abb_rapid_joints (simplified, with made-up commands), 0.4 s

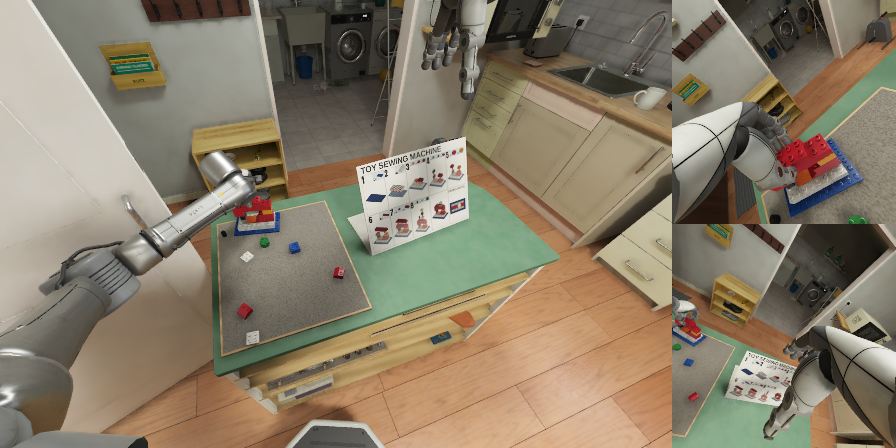R joints 89 59 -39 100 -103 100 -133, 585 -144 590, 0 0 -100, 99 16 0, 104, tips 9 -10 133, 25 112 135, 6 113 135, -11 113 131. L joints 41 39 -42 79 27 -64 51, 780 321 133, 2 0 -100, -98 -18 -2, 31, tips 15 -26 134, 26 -73 135, 7 -73 134, -11 -47 60. Torso joints 889. Base. Camera 137 4 736, 67 3 -74, 4 -100 0
T_ROB_R: MoveAbsJ [88.6,58.8,-39.2,100.0,-102.6,100.4,-132.9], v10, fine, tool0;
T_ROB_R: g_MoveTo 103.7;
T_ROB_R: Set_thumb [8.8,-10.0,133.1];
T_ROB_R: Set_index [24.9,112.2,134.9];
T_ROB_R: Set_middle [6.5,112.7,135.3];
T_ROB_R: Set_ring [-11.4,113.1,131.3];
T_ROB_L: MoveAbsJ [41.3,39.5,-41.8,79.1,27.2,-63.6,51.3], v10, fine, tool0;
T_ROB_L: g_MoveTo 30.8;
T_ROB_L: Set_thumb [14.6,-26.1,133.6];
T_ROB_L: Set_index [26.0,-72.9,135.5];
T_ROB_L: Set_middle [7.3,-73.2,134.3];
T_ROB_L: Set_ring [-10.9,-46.8,60.3];
Set_torso [889.1];
Set_base [0.0,0.0,0.0];

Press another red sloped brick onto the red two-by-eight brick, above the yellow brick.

T_ROB_R: MoveAbsJ [88.6,58.8,-39.2,100.1,-102.6,100.5,-132.8], v10, fine, tool0;
T_ROB_R: Set_middle [6.5,112.7,135.4];
T_ROB_L: MoveAbsJ [40.2,44.8,-40.3,88.5,33.7,-64.8,44.4], v100, fine, tool0;
T_ROB_L: g_MoveTo 52.0;
T_ROB_L: Set_thumb [13.0,-16.9,133.7];
T_ROB_L: Set_index [25.9,-84.6,135.4];
T_ROB_L: Set_middle [7.3,-85.5,135.3];
T_ROB_L: Set_ring [-10.9,-43.5,69.3];
